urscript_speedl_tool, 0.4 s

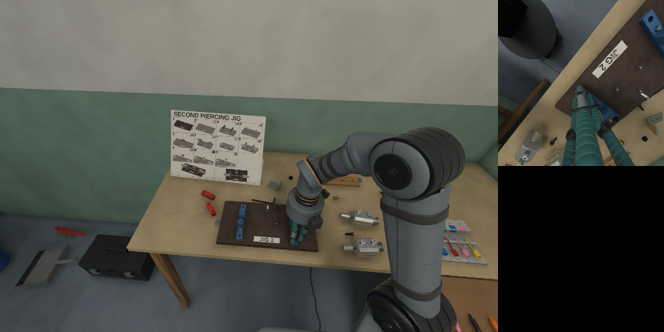R 157 660 394, -1 100 -1, -98 -1 21, 17. Base. Camera 710, 0 66 75, 100 0 0

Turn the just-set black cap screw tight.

speedl(in_tool([0.000, 0.000, 0.000, 0.00, 0.00, -0.10]), a=5)
rq_move(254)
set_base([0.000, 0.000, 0.000])
